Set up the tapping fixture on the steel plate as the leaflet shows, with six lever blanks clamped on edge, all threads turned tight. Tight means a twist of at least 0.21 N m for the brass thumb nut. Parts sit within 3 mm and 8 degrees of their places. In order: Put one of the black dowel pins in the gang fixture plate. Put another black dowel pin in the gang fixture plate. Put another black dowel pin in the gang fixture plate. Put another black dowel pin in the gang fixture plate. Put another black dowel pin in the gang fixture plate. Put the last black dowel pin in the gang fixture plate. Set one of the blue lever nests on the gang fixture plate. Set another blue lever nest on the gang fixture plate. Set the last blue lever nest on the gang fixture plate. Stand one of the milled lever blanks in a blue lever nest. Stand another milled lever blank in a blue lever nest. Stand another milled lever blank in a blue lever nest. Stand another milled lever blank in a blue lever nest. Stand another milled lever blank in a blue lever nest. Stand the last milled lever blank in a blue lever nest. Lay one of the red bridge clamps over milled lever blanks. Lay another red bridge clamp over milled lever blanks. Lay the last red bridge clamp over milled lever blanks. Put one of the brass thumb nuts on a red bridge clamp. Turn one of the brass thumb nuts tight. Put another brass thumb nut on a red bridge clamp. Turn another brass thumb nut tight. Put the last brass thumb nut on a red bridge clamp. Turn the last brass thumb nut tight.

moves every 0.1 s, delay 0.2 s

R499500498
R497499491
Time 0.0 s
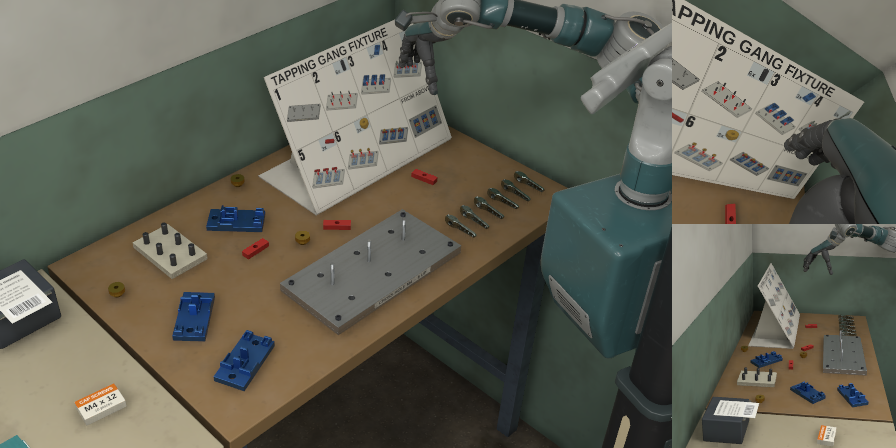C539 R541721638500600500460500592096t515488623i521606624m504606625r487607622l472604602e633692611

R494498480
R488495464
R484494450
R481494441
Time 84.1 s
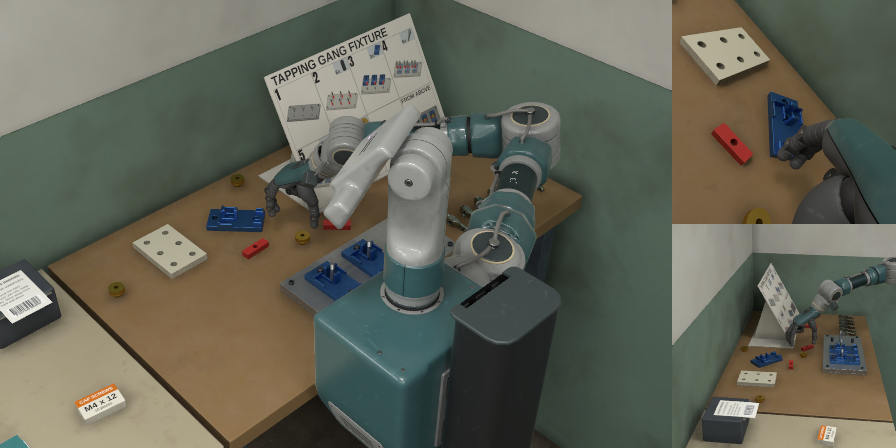C539 R479775597500600500416500554073t515502625i524591626m507591626r490541566l479539559e584713570

R454503524501545500500
R455504523501544500500
R460505521501540499500
R467506517500533499500
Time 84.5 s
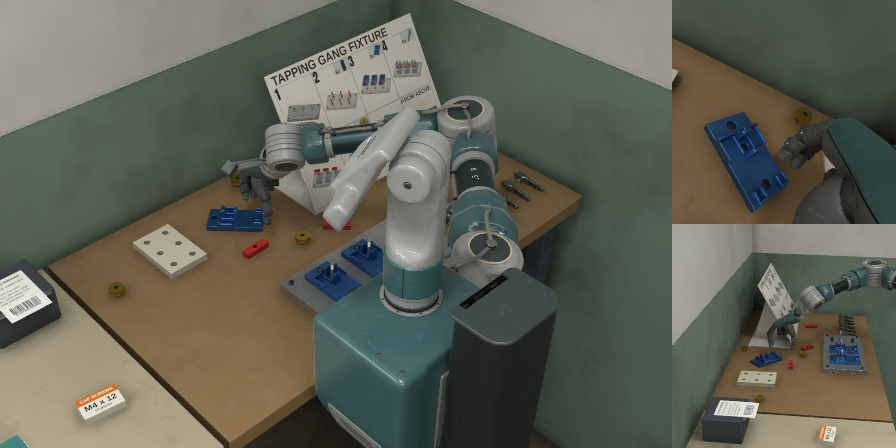C539 R461776607499600500463500593073t515502625i524591626m507591626r490541566l479539559e558713575

R479509511500522499500
R490510505501513500500e473506494
R497506501
hold
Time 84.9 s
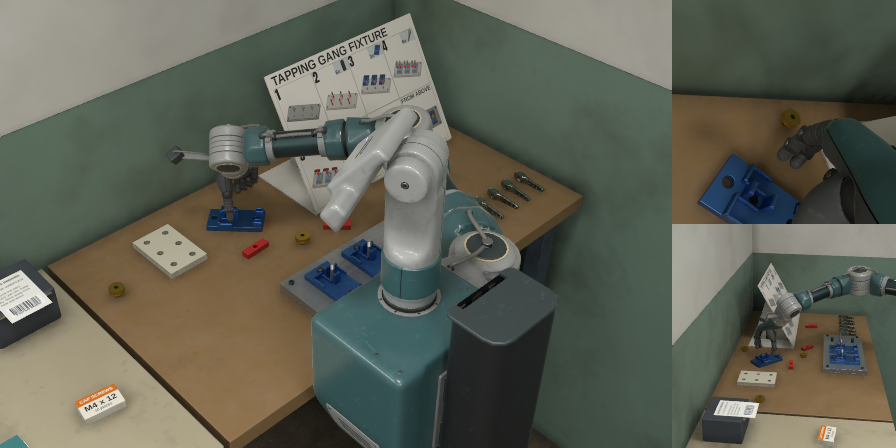C539 R449779614500600500502500600073t515502625i524591626m507591626r490541566l479539559e532716573

hold
hold
R499506499
R499512499500500499500
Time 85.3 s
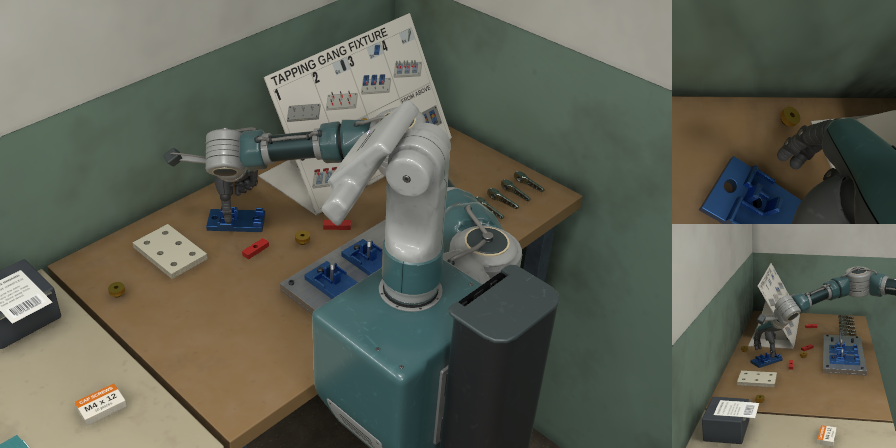C539 R449780614500600501505499600073t515502625i524591626m507591626r490541566l479539559e529716572

R500516499
R500515499t500501500m500498500
R500514498t500507500i500494500m500492500
R500511498t500511500i500491500m500488500
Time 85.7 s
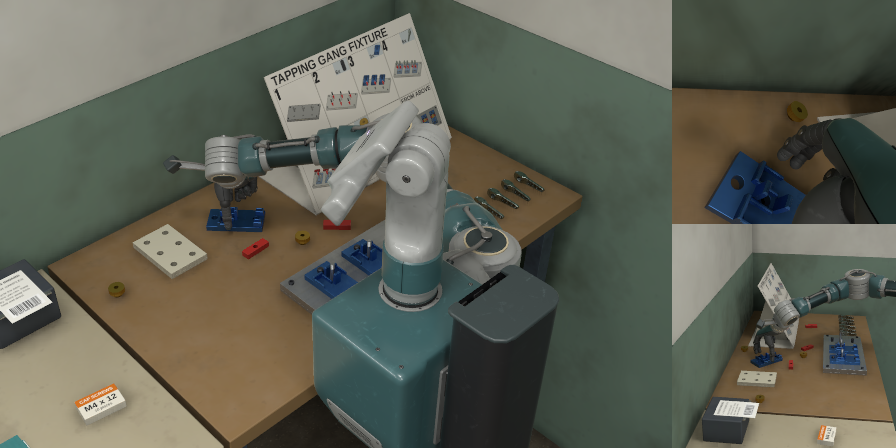C539 R449785614501600501505499600073t515502625i524591626m507591626r490541566l479539559e528718571

R500506499t500510500i500491500m500489500
Rt500508499i500492499m500494499
Rt500498499i500496499m500500499
Rt500502500i500499500m500497499
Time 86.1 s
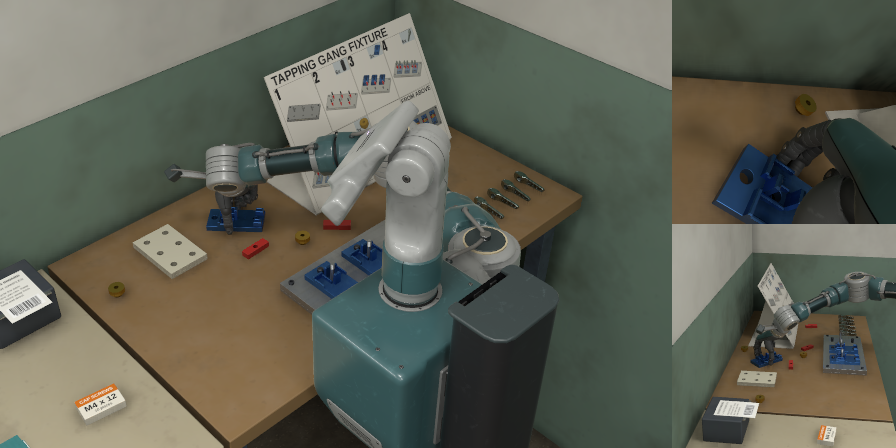C539 R448789614501600501505499600055t515511624i524581626m507581626r490541566l479539559e528721571

Rt501512500i499496500m500493499r500500498l500500498
R501499498t502522498i499492500m499489498r500500497l501500497
Rt502524497i499490499m499488498
Rt501524496i499488498m499486497r500500497l501501497
R500497499t501524496r500500497
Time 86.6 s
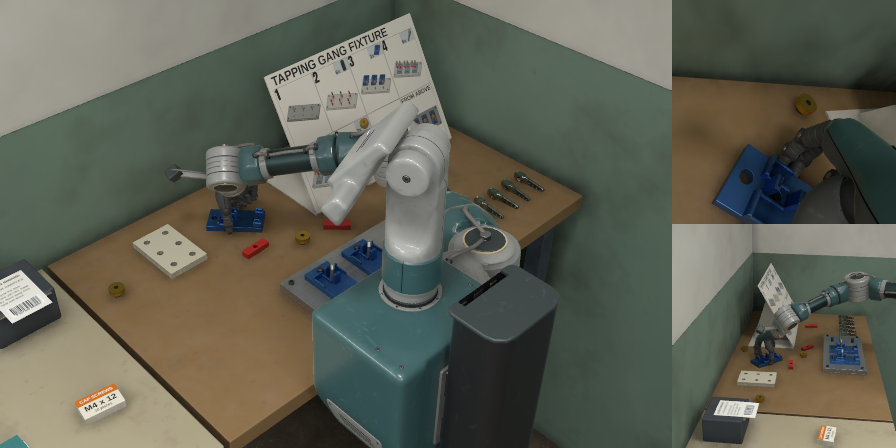C539 R449789614500600501505499600053t515512625i523580626m506580625r490541563l479539557e528721571

R500487499m500486497l500500498
R501475498r499500497l500500498
R507463497500502500500e508481503
R515459494500504500500t500524496r500501497l500501498e513479504
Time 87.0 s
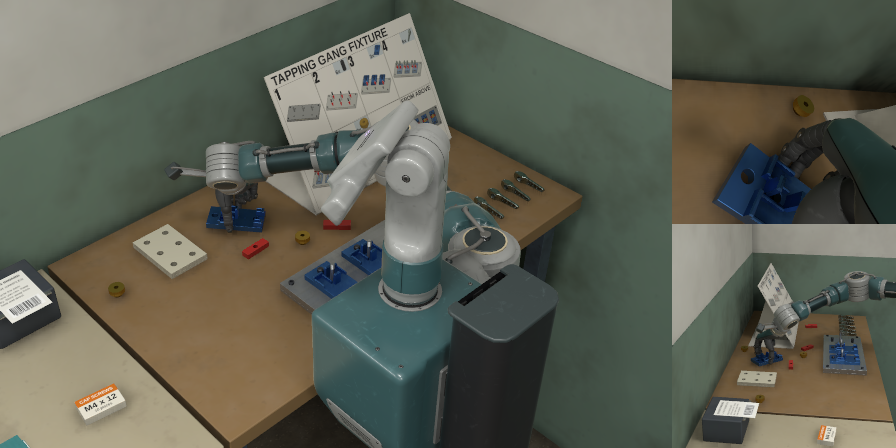C539 R449787614500600501505499600052t515512625i523579625m506579626r491540560l479540554e528720571

R530464492500508500500e525481506
R543475488500511500500e535488507
R553484487500513500500t501523496i500490499m500487497r500501499l500501499e543490506
R557491485500514500500
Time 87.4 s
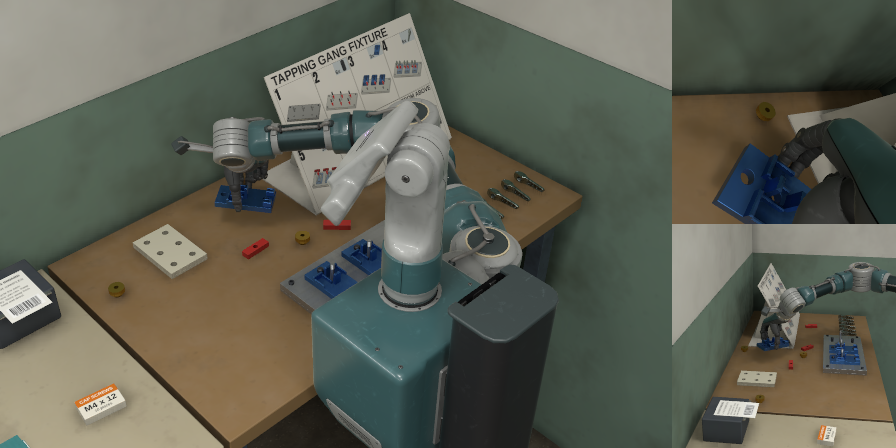C539 R457772612500600501513499599052t515512625i523579625m506579626r490541557l479540552e535713573

R559495484499515499500
R559496484499515499500t501522497r499501499l500501499
R559497484499515499500i499491499
R560498484500515499500t501521497m499488497e545499495
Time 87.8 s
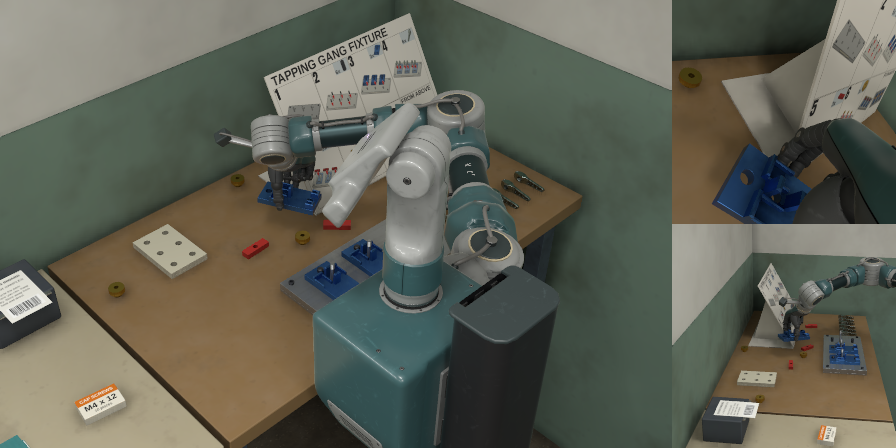C539 R480769607500600501532499595052t515512624i524579625m507579626r490542557l478541551e553710575

R560497484500516499500
R560497484500516500500t501520497
R559497484499515500500
R559498485499515499500i499492499
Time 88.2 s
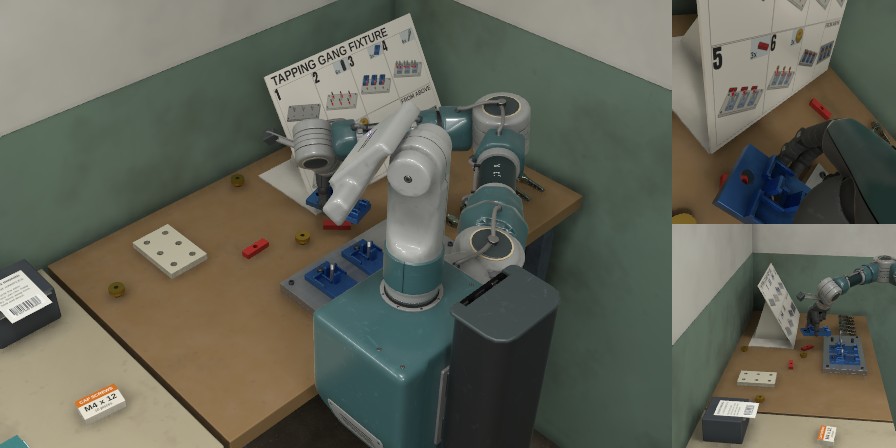C539 R504768601501600501552499586052t515512625i524579625m506579626r490543556l478542551e571710573

R555498486499514499500t501521497i499491499
R549499487500513499500
R535503490500509499500
R521507493500505499500
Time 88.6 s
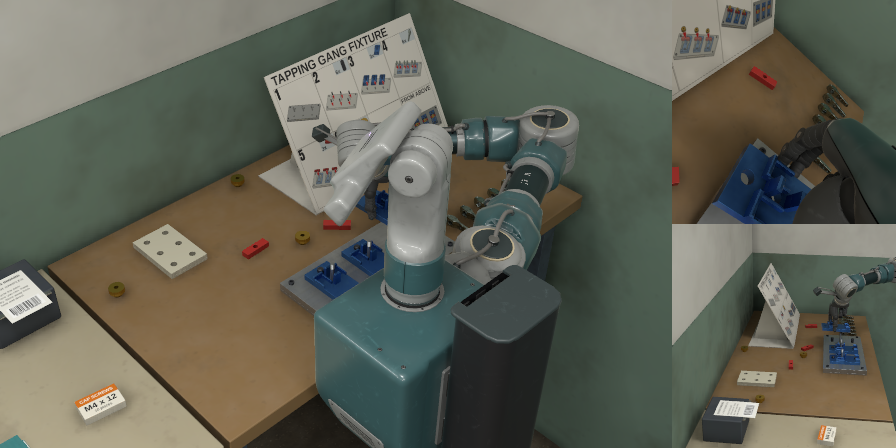C539 R527767595501600501568499574053t515512624i523579625m506579626r490543556l478542551e590713567

R508506497
R502502498499501500500
hold
hold
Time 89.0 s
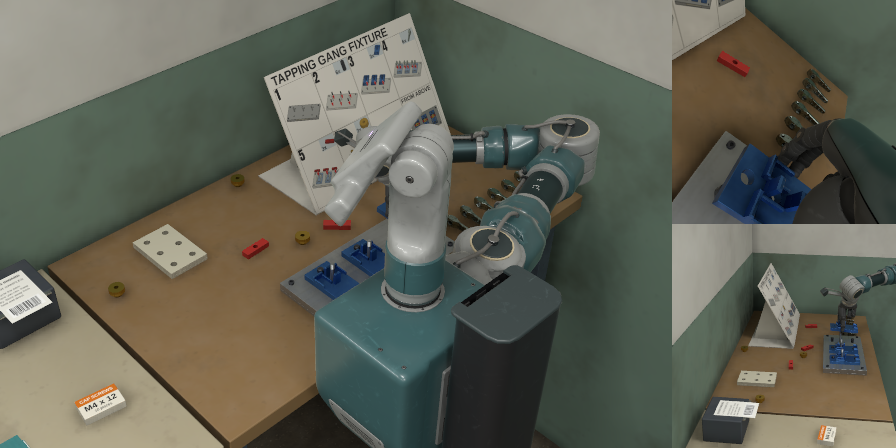C539 R535769593501600501572498569053t515512625i523579625m506579626r490543556l478542551e598714563

R501500500498500498500
R501503501497500496500
R500510501
R499517500e497500501
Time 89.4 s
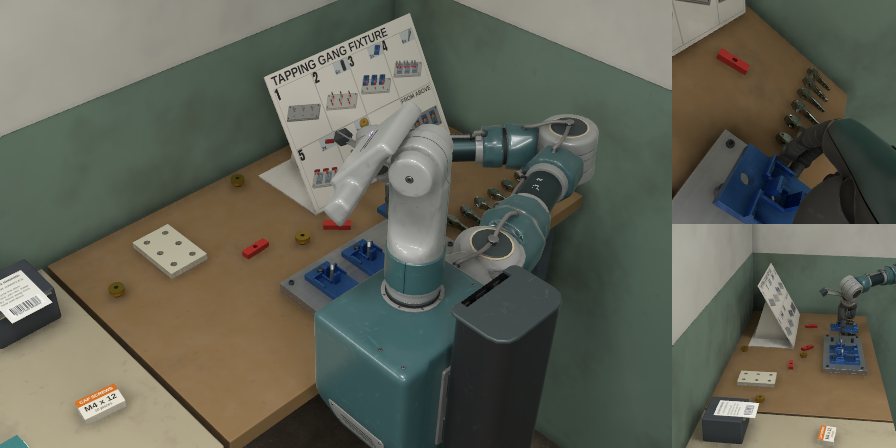C539 R536770593503600498573499569053t515512624i523579625m506579626r490543556l478542551e598714563

R500521499
R500519498500501500500
R500516498
R500513499500500500500
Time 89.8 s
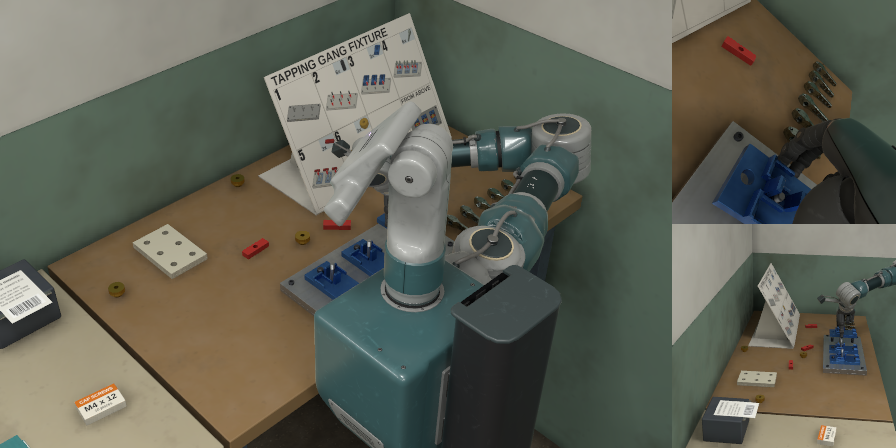C539 R536777594505600497573498569053t515512625i523579625m506579626r490543556l478542551e596715564

R500511499
R500509498
R500505498
R500501499
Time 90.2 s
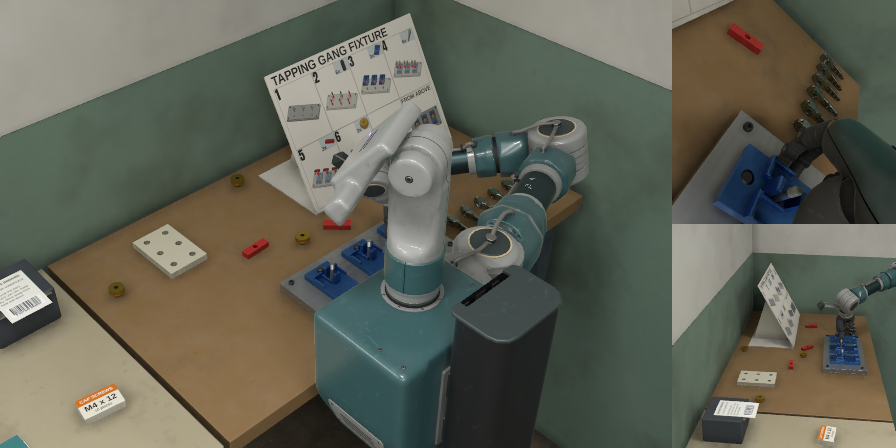C539 R536783594505600497573499569053t515512625i523579625m506579626r490543556l478542551e595716565

R500500499
hold
Rt500516498i500493499m500491497
Rt500505500i500498500m500497500
Rt500499500i500501500m500501500
Rt500499500i500502500m500501500
Rt500499500i500502500m500502500
R500499499t500498500i500502500m500502500
R500497499t500495500i500506500m500507500r500499501l500499501
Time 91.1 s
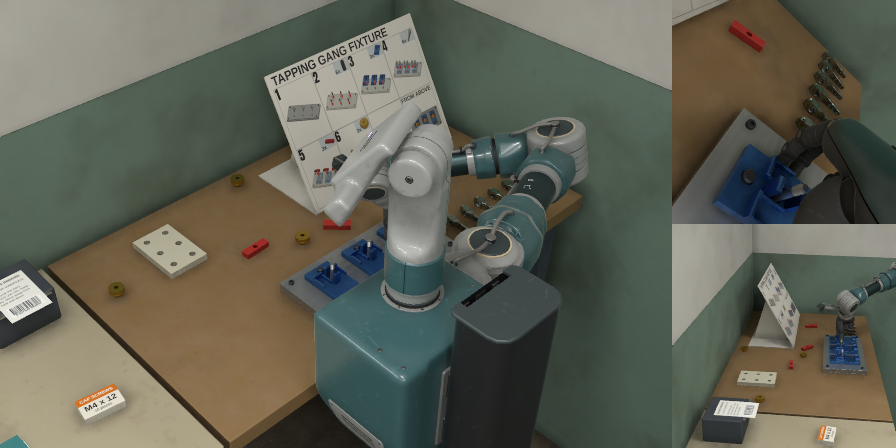C539 R536784594505600497573499568057t515509624i524581625m506581626r490543556l478542551e595716565

R500488499t500493500i500508500m500508500r500497503l501497503
R500477500t500503500i500496500m500496500r500498510l501497509
R499467508500498500500t500512500i500488500m500488500
R498465519500496500500t500511500
R497470532500493500500t500511500i500489500m500488500
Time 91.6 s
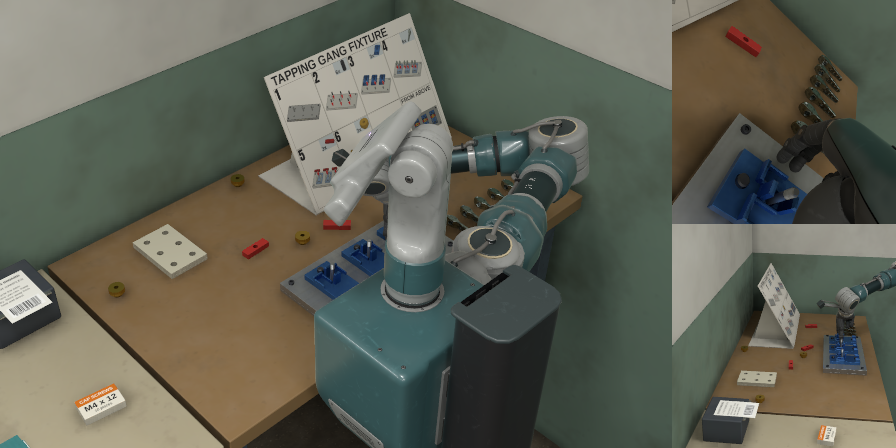C539 R536779594505600497573499568067t515504625i524587625m506587626r490540560l478539554e595716565

R497479539501492500500t500510500i500488500m500487500
R498487534501493500500t500510500i500489500m500489500e497493501
R499492523501495500500t500511500i500494500e498495501
R499495510t500502499m500497499
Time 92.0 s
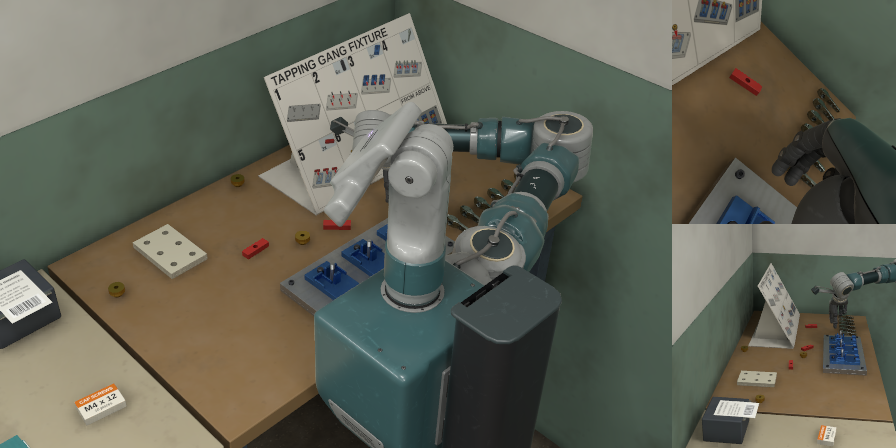C539 R535768606505600497567499574035t515519625i524570626m506569626r490540566l479539560e595713565

Rt501509498i499494499m500495498r500500498l500500498
R500499499t500503500i500499500m500500499r501500500l501500500
Rt501507499i500497499m500497499r500500499l500500499
Rt500499501i501502500m500502501r500500501l500500501 B500500499
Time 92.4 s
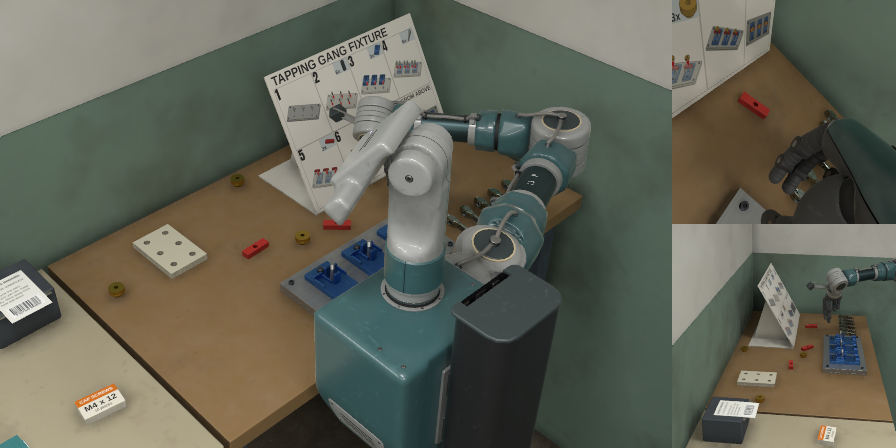C539 R534766612505600497564499577019t515528624i524563625m506562625r490540566l479539559e594712565

Rt500499500i500501500 B500498491
B501494475
B501489456
B501486441
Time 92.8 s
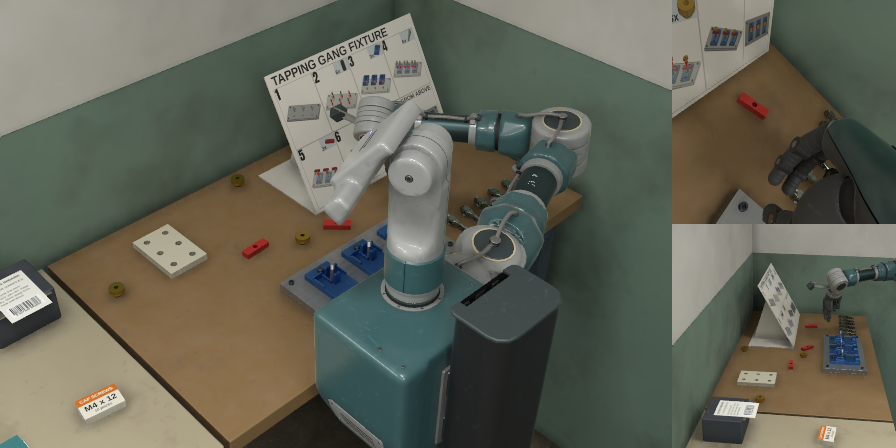C539 R535766612505600498564499577016t515531624i524562625m506562625r490540566l478539559e595712565

B501483433
B501483429
B501483432
B501486440
